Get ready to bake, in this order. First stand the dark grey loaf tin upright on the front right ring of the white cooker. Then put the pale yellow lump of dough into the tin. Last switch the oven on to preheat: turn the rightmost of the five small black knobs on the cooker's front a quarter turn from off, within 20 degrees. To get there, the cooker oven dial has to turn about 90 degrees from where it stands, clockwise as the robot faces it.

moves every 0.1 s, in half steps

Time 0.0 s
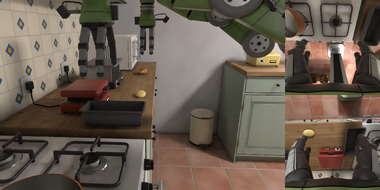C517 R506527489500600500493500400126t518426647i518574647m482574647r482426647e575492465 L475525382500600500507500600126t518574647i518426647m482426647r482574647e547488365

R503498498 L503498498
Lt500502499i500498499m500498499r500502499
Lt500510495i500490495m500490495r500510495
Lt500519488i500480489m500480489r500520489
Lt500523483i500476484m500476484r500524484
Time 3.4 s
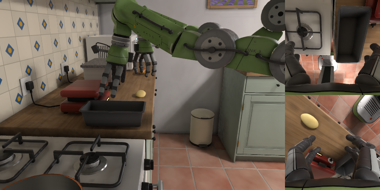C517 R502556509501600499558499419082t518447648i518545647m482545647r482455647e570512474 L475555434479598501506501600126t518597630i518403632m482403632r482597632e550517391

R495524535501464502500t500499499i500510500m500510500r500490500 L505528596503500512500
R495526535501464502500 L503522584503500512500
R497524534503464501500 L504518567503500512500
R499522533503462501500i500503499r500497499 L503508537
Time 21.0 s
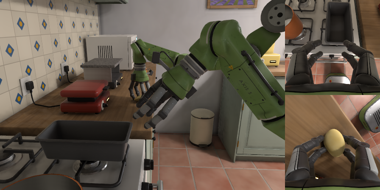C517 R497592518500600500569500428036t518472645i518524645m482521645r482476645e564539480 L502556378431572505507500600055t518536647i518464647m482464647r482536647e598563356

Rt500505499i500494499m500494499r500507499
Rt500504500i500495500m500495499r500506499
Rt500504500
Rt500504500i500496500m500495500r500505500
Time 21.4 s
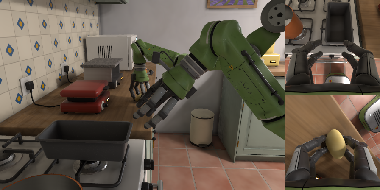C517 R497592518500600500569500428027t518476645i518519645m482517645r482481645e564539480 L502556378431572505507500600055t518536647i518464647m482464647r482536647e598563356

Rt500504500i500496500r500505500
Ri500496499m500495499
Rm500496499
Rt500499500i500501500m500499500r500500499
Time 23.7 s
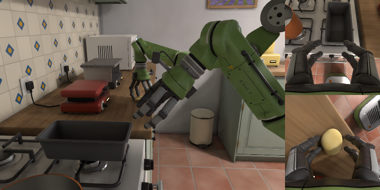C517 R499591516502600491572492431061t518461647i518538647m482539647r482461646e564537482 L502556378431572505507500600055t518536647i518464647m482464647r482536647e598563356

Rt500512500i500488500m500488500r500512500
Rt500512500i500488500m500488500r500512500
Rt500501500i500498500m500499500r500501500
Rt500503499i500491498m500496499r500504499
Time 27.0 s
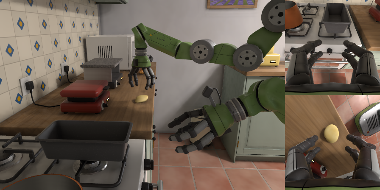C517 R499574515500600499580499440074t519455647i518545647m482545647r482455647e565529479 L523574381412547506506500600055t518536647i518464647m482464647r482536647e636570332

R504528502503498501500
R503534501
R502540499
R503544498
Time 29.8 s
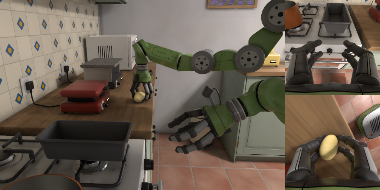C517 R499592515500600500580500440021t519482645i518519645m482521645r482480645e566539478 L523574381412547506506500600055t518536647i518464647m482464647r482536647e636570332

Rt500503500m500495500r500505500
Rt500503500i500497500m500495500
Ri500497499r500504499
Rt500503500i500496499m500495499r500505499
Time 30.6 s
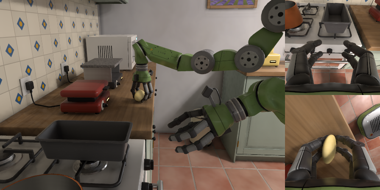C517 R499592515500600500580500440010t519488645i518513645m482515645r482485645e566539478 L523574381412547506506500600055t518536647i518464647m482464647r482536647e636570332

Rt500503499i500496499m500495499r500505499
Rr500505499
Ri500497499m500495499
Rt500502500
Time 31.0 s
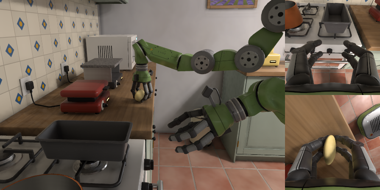C517 R499592515500600500580500440006t519489644i518511644m482514645r482487645e566539478 L523574381412547506506500600055t518536647i518464647m482464647r482536647e636570332

hold
hold
hold
R502478499t500501500 L502460499
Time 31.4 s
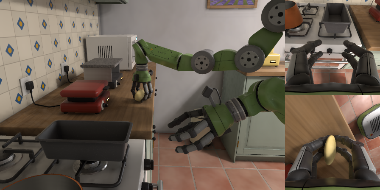C517 R499592515500600500580500440006t519490645i518511644m482513645r482487645e566539478 L523573381412547506506500600055t518536647i518464647m482464647r482536647e636570332

R502454499i500499500m500497499 L502424496501500502500
R501434497501498502500t500500499r500503499 L501412481501500509500
R503424494500494500500t500499500i500500501m500498499r500502500 L498434469500500516500
R500410484501492502500 L500500479502500520500e538488478
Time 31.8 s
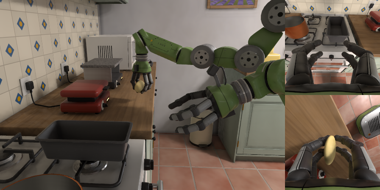C517 R499578515499600500582501442006t519489645i518512645m482514645r482486645e566533478 L523558377408540506506500600055t518536647i518464647m482464647r482536647e635569335

R495404468499490503500t500501500i500499500m500497499r500503499 L504568502502500520500e539490456
R488418444499488503500i500498499r500504499 L510604524502500520500
R482436422499488503500t500502500i500497499m500496499r500505499 L510608538502500520500
R477462405500488500500i500498499r500504499e495470456 L509604543500500521500e488510479
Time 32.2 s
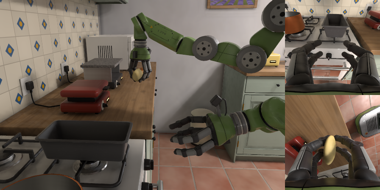C517 R496562502497600500586503449005t519490645i518511645m482514645r482487645e565524474 L524578383404527506506500600055t518536647i518464647m482464647r482536647e639569326

R476482398500488500500i500499500m500497499r500503499e496480454 L508602546502502520500e462516487
R475492397499488503500t500500501i500501501m500498500r500501500e496496454 L510600550503502521500e454524504
R476494396498488504500t500499500i500502501m500499500 L509596555503500521500
R476496396499488503500t500498500m500500501r500499500 L505592560502500520500
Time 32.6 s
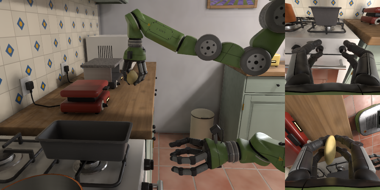C517 R490560480495600500590504457007t519490646i518512645m482514646r482486646e565522464 L525599394401511506506500600055t518536647i518464647m482464647r482536647e630573326

R477496397499488503500t500498500i500502500 L500588560501500518500
R477498397499488503500i500502501m500501500r500499500 L499578554502502515500
R476496396498488504500 L499562547503502512500
R476494396498488504500i500502500 L500534528
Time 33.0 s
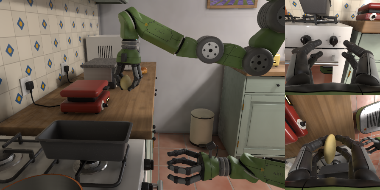C517 R485560458494600499594506466011t519488646i518514646m482516646r482485646e562524454 L524614405400500507507500600055t518536647i518464647m482464647r482536647e619579339

R476496396499488503500i500501500 L501510509499500503500
R476496396499488503500i500499499m500499499r500501500
R476494396499488503500t500501500i500498499m500497499r500503499
R476496396498488504500t500502500i500496499m500496499r500504499
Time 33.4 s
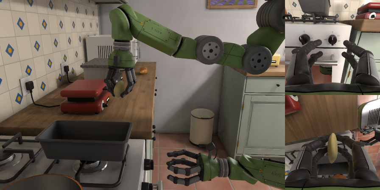C517 R480560436492600498596507474011t519488646i518515646m482516646r482485646e558523444 L524615405400499507507500600055t518536647i518464647m482464647r482536647e618579341

R476496396498488504500t500503499m500495499
R477496397499488503500m500496499
R476496398500488504500t500502499i500498499m500497499r500502499
R477496397499488505500t500501500i500499500m500498500r500501500
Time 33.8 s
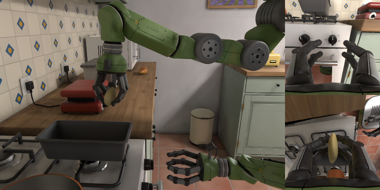C517 R474560414491600498598509483010t519488646i518514646m482515646r482486646e552520434 L524615405400500507507500600055t518536647i518464647m482464647r482536647e618579341

R477494397499488505500m500499500
R476494398498488504500t499500500i500499500
R477500405498488504500i500499500m500499499r500501500
R483514424499490503500i500500499
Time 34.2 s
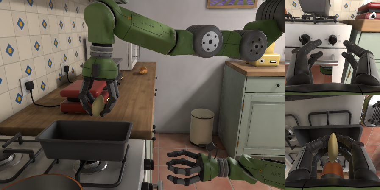C517 R469560392490599496599510491011t518487646i518515646m482516647r482485647e547514423 L524615405400500507507500600055t518536647i518464647m482464647r482536647e618579341

R490526450499494503500r500499500
R496520477t501500500i500501500m500499500
hold
Ri500499501r500501500
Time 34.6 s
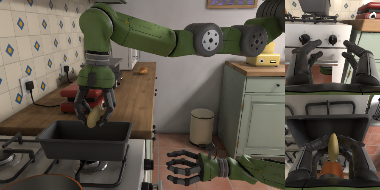C517 R468563387489599496599511493013t519487646i518516646m482516647r482484647e546513419 L524615405400500507507500600055t518536647i518464647m482464647r482536647e618579340

R503498505499500503500i500499500
hold
hold
hold
hold
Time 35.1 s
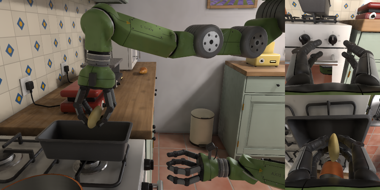C517 R468564388488599496599512493012t519487647i518515646m482516647r482484647e546514419 L524615405400500507507500600055t518536647i518464647m482464647r482536647e618579340

R502498503 L502500503
R501498506m500499499
L502500503
hold
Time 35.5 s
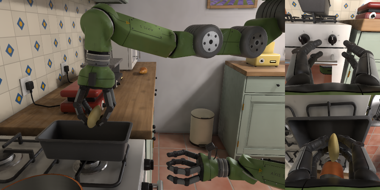C517 R468564388488599496599512493012t519487647i518515646m482516646r482484647e546514419 L524615406400500507507500600055t518536647i518464647m482464647r482536647e618579341

Rm500499500
hold
R505510501
R505532501
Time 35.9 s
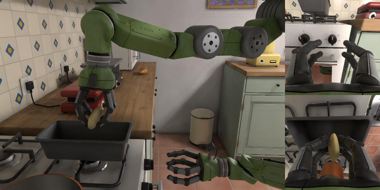C517 R468565388488599496599512493012t519487647i518515646m482517647r482484647e546515419 L524615406400500507507500600055t518536647i518464647m482464647r482536647e618579341

R505550504
R505560504
R504558502
R503552501
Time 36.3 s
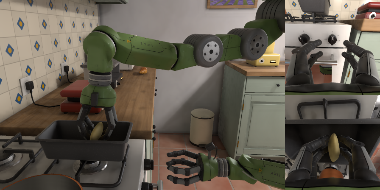C517 R468578389488599496599511493012t519487647i518515646m482517647r482484647e547521420 L524615406400500507507500600055t518536647i518464647m482464647r482536647e618579341

R503542501
R504532502
R504520502
hold
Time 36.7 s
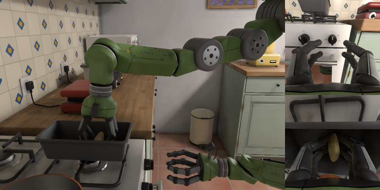C517 R468584389488599496599512493012t519487647i518515646m482517647r482484647e547524420 L524615406400500507507500600055t518536647i518464647m482464647r482536647e618579341

hold
hold
Rt500497501i500503501m500502500r500498500 Lt500495500i500505500m500505500r500495500
Rt500482502i500517502m500516501r500484501
Rt500468502i500532501m500531501r500469501 Lt500495500i500505500m500505500r500495500
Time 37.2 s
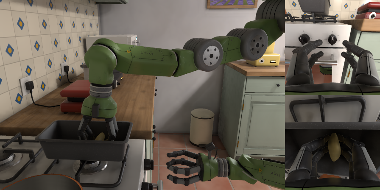C517 R468584389488599496599512493021t519482648i518519647m482520647r482481647e547524420 L524615406400500507507500600049t518532647i518467647m482467647r482533647e618579341

Rt500468500i500534499m500533499r500466499 Lt500495499i500507499m500507499r500493499
Rt500476498i500527498m500525498 Lt500499500i500502500m500502500r500499500
Ri500520497m500512498
Ri500514497
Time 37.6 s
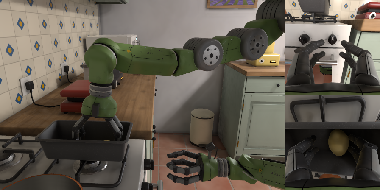C517 R468584389488599496599512493087t519449647i518552647m482552647r482449647e547524420 L524615406400500507507500600042t518529646i518471646m482471646r482529646e618579341

Rm500501500 Li500499500m500499500r500501500
R503500501i500505499
Ri500501500
Ri500499501
Ri500498501
Ri500496502
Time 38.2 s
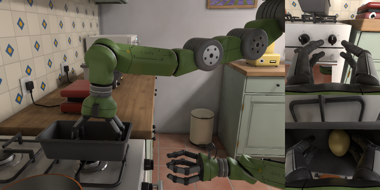C517 R468584389488599496599511493096t519447647i518559645m482553647r482447646e547524420 L524615406400500507507500600043t518530647i518470647m482470647r482530647e618579341

Ri500495502
Ri500494502
Ri500493501
Ri500493501
Ri500493501
Ri500494501
R503500501i500494501
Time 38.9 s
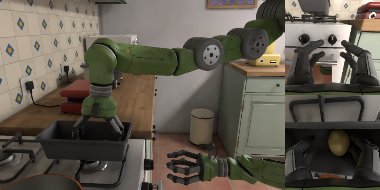C517 R468584389489599496599511493091t519447647i518554647m482553647r482447646e547523420 L524615406400500507507500600043t518530647i518470647m482470647r482530647e618579341

hold
R503500501
L489498502
R504500502 L467496503
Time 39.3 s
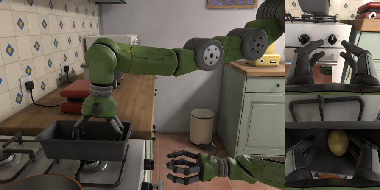C517 R468584388489599496599511493089t519447647i518552647m482553647r482447646e547524420 L523615406400500507507500600043t518530647i518470647m482470647r482530647e618579341

L450496506
L445498504
R501498502i500499500 L447498505
L454498504
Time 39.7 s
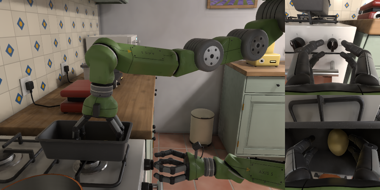C517 R469584389489599496599511493088t519447647i518551647m482553647r482447646e548524420 L512614406400499507507500600043t518530647i518470647m482470647r482530647e616580347

R503498501i500500499 L463498503
Ri500501500 L471498503
L482498501
Ri500502500 L494498501
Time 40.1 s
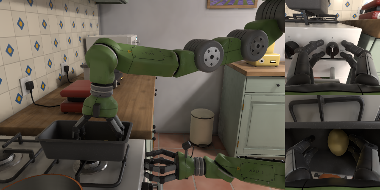C517 R469584389488599496599511493088t519447647i518551647m482553647r482447646e548525420 L505614407400500507507500600043t518530647i518470647m482470647r482530647e613580351

R504498502i500502500
hold
hold
R505474501 L501500502t500494500i500505500m500505500r500495500
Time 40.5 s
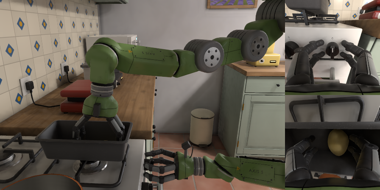C517 R469584389488599496599512493090t519447647i518553647m482553647r482447646e548525420 L505614407400500507507500600043t518530647i518470646m482470646r482530646e613580351

R509448499 Lt500489500i500511500m500511500r500489500
R507424500 Lt500488500i500512500m500512500r500488500
R504410500 Lt500489500i500512500m500512500r500488500
R503398501 Lt500495500i500505500m500505500r500495500
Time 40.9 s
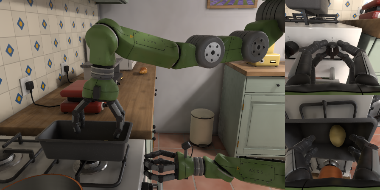C517 R470570389488599496599512493090t519447647i518553647m482553647r482447646e548520420 L505614407400500507507500600020t518517647i518481647m482481647r482519647e613580351

R503392501 Lt500496500i500505500m500499500r500495500
R503398501 Lt500496498i500506498m500506498r500494498
R501412502 L500500500496500500500t500488495i500516493m500517493r500484493
R504448502 L500500500469500502500t500483492i500524488m500527488r500476488
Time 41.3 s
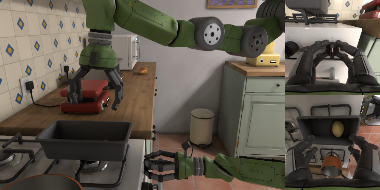C517 R469549388488599496599512493090t519447647i518553647m482553647r482447646e546507419 L505614407400500507507501600013t519514646i518485646m482483646r482516646e613580351

R504480502 L503500501438500504500t500485494i500522490m500524490r500478490
L503500501413500506500t499487494m500521491
L503498501398500508500i500520491r500480491
L503498501392500510500i500519492m500519492r500481492
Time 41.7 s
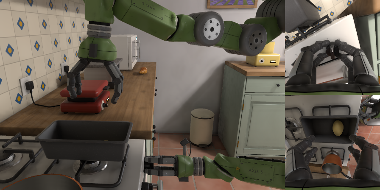C517 R469546388488599496599512493090t519447647i518553647m482553647r482447646e546505419 L505614407400500507506556583010t520512645i518486645m482485645r482514645e613579351

L503498501392500510500t499489495i500518492m500518492r500482492
L503498501396500508500
L503498501400500507500r500483493
L503498501416500507500
